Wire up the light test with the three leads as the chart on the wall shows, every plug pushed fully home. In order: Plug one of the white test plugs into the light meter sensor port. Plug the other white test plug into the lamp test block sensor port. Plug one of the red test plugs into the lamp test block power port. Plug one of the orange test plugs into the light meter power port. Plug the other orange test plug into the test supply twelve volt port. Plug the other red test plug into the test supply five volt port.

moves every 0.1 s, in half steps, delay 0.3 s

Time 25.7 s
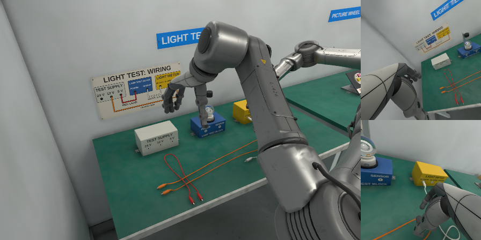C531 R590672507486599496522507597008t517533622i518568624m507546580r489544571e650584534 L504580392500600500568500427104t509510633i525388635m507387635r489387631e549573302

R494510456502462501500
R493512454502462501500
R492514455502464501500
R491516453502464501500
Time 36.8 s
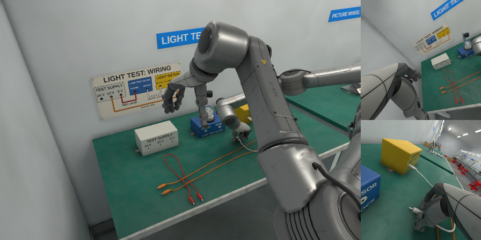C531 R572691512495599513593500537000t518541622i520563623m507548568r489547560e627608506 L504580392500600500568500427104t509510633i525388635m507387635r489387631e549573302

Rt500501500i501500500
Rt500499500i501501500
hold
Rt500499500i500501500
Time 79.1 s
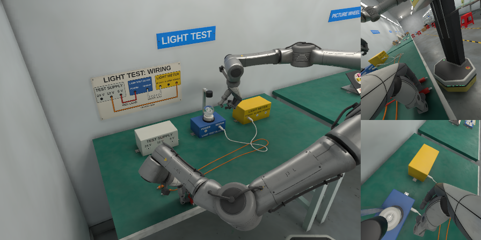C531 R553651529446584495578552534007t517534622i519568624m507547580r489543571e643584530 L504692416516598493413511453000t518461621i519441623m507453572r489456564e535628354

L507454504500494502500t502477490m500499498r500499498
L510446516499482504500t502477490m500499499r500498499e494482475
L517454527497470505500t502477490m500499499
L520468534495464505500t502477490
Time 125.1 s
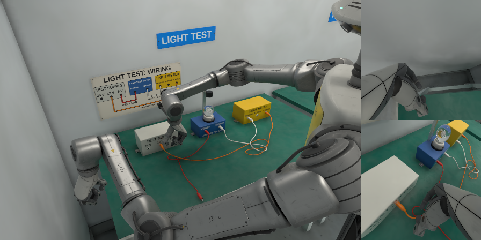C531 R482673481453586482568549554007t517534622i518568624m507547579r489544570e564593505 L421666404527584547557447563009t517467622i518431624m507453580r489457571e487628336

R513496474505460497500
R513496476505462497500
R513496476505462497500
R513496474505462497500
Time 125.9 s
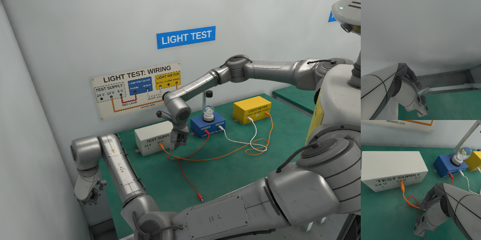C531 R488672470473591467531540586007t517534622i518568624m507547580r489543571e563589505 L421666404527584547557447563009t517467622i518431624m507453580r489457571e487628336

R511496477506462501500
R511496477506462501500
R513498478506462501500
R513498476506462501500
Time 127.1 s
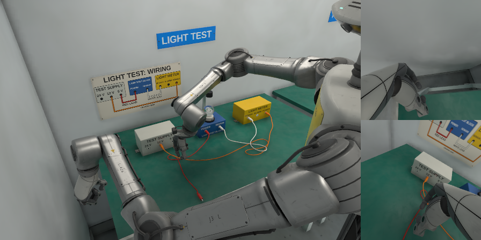C531 R495671456500596471454526585007t517534622i518568624m507547580r489543571e563582506 L421666404527584547557447563009t517467622i518431624m507453580r489457571e487628336

R513500476505462505500
R513502476503462505500
R515502476503462505500
R515504476503462505500
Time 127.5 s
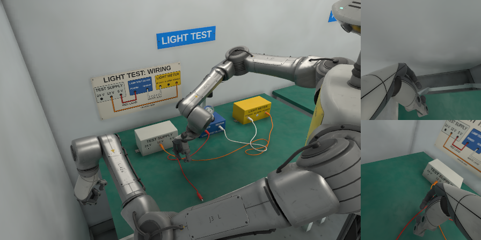C531 R498672451505597476431521570007t517534622i518568624m507547580r489543571e563580506 L421666404527584547557447563009t517467622i518431624m507453580r489457571e487628336

R515504476501462506500
R515504476502462508500
R516504474502462508500
R516506474501462506500
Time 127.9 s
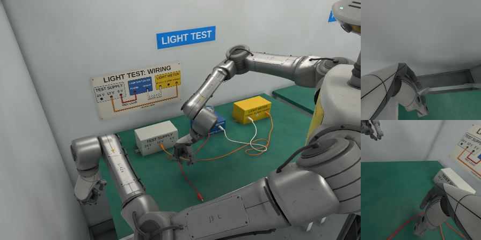C531 R500673446507598480414516548007t517534622i518568624m507547580r489543571e564579507 L421666404527584547557447563009t517467622i518431624m507453580r489457571e487628336

R516506474501460506500
R516508474499460506500
R516510474499462506500
R516510474500462508500
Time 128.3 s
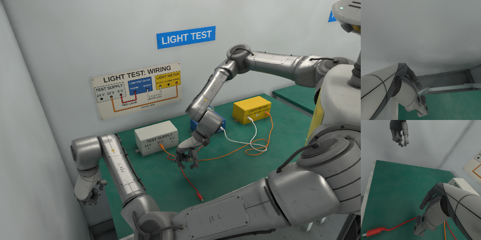C531 R503674441507598484403511523007t517534622i518568624m507547580r489543571e565579508 L421666404527584547557447563009t517467622i518431624m507453580r489457571e487628336

R516512472498462509500
R518516471497462507500
R519518469497462507500
R519518469497466505500
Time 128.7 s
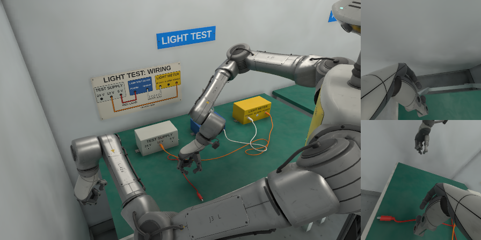C531 R506676436507599487400506495007t517534622i518568624m507547580r489543571e565579508 L421666404527584547557447563009t517467622i518431624m507453580r489457571e487628336

R519520469499476504500
R515516476499486502500
R511508487
hold
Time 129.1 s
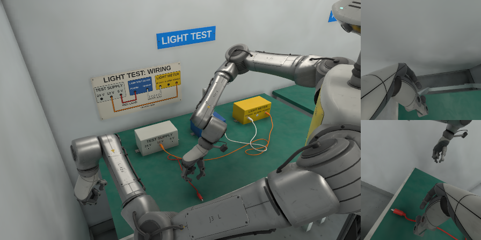C531 R509680429506599487405501469007t517534622i518568624m507547580r489543571e563579506 L421666404527584547557447563009t517467622i518431624m507453580r489457571e487628336

hold
hold
hold
hold
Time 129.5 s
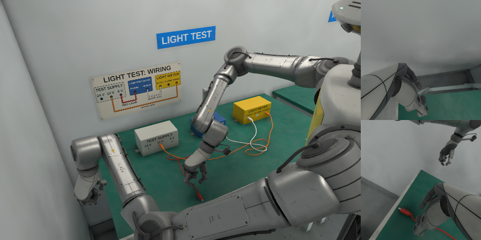C531 R511682426505599487407500463007t517534622i518568624m507547580r489543571e562581506 L421666404527584547557447563009t517467622i518431624m507453580r489457571e487628336

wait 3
R508512480
R513524460
R515536458
R511538469
R509536484
R505526495
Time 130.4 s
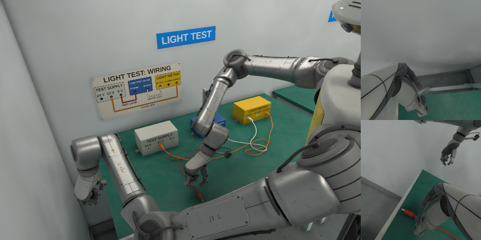C531 R512685423506599487407500463007t517534622i518568624m507547580r489543571e561585504 L421666404527584547557447563009t517467622i518431624m507453580r489457571e487628336

R502514500
hold
Ri499501500
hold
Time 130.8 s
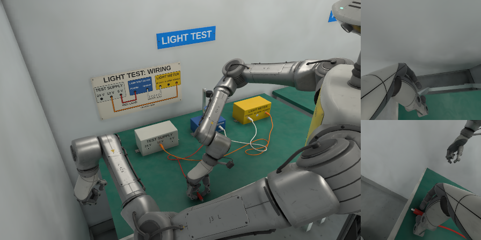C531 R513692418506599487407500463007t517534622i518568624m507547580r489543571e561594502 L421666404527584547557447563009t517467622i518431624m507453580r489457571e487628336

Rt500502500i499499500
Rt501505500i501496501
hold
R504502501t501505500i501496500
Rt501505500i500495500
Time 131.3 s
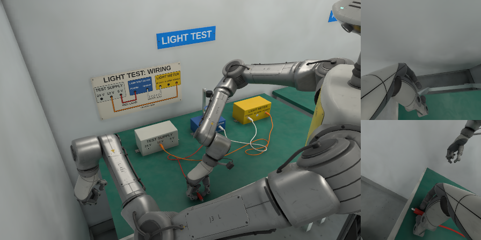C531 R513692418505599487407500463007t517534622i518568623m507547580r489543571e561594502 L421666404527584547557447563009t517467622i518431624m507453580r489457571e487628336

Rt501505500i500495500
Rt500504498i500496498
Rt501512494i502487493m500500498r500500498
Rt502521490i504479488m500500496r500500497
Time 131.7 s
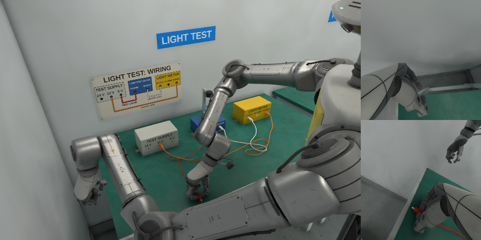C531 R513692418505599487407500463000t518539622i519565624m507547580r489543571e561594502 L421666404527584547557447563009t517467622i518431624m507453580r489457571e487628336

Rt502522489i505478487r500500497
Rt502522490m500500497r500500497
Rt502522490m500500497r500500497
Rt502521491m500500497r500500497
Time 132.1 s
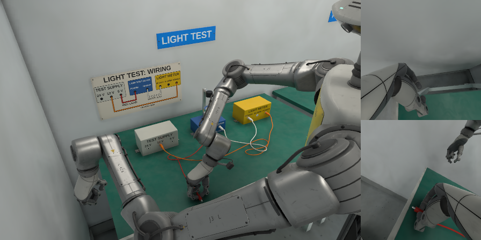C531 R513693418505599487407500463000t518542621i520563623m507547577r489543569e561595502 L421666404527584547557447563009t517467622i518431624m507453580r489457571e487628336

Rt502521490m500500497r500501497
R502496501t502521490m500500497r500501497
R502478501t502521490m500500497r500501497
R501456504500504500500t502521490m500501497
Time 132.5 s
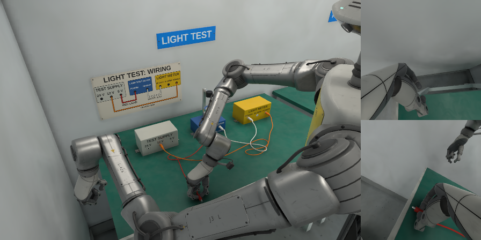C531 R513693418505599487407500463000t518542621i519563622m507547573r489544565e561594502 L421666404527584547557447563009t517467622i518431624m507453580r489457571e487628336

R498452511501518498500t502521490r500501498
R496464519503532495500t502521490m500501498e506488509
R495476524503538493500t502521490m500501499r500502499
R494482526503540493500t502521490
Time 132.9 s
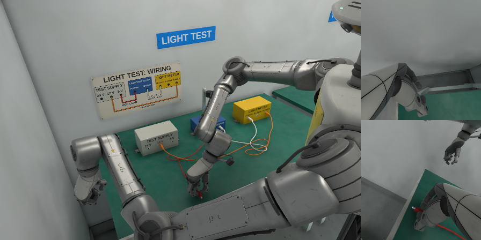C531 R513688419505599487407500464000t518542621i519563622m507547569r489545562e561591503 L421666404527584547557447563009t517467622i518431624m507453580r489457571e487628336

R492488527501540494500t502521490
R492492527501540494500t501521490
R494494528501538494500t501521490
R494494526501538494500t501521490
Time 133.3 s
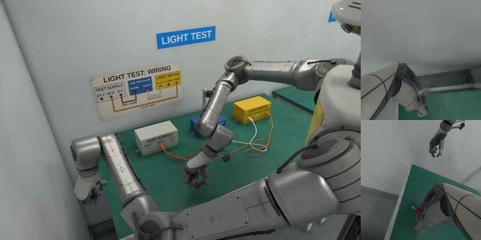C531 R511682424506599487400505492000t518542621i519563622m507549568r489547560e563591505 L421666404527584547557447563009t517467622i518431624m507453580r489457571e487628336

R493494524501540494500t501521490
R495496524500540492500t501521490
R495498524500538492500t501521490
R493498524499538494500t501521490
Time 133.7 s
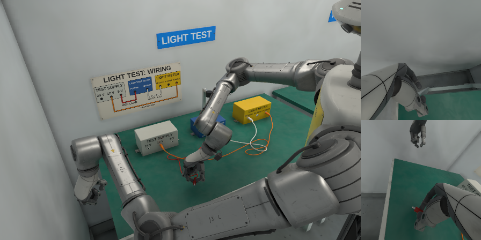C531 R509681430507598484402510520000t518542621i519563622m507549568r489547560e565593506 L421666404527584547557447563009t517467622i518431624m507453580r489457571e487628336

R495498524499538494500t501521490
R495498524499540494500t501521490
R495498524499540494500t501521490
R495498522497538495500t501521490
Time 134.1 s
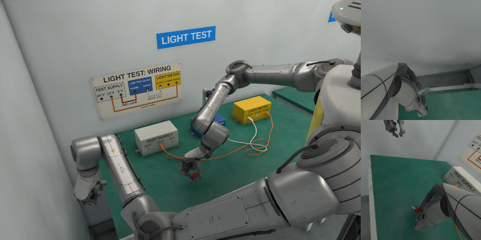C531 R508681434507598481411515543000t518542621i519563622m507549568r489547560e565595505 L421666404527584547557447563009t517467622i518431624m507453580r489457571e487628336

R495500522497538495500t501521490
R497500521497540495500t501521490
R497498523495540495500t501521490
R497498521495538495500t501521490
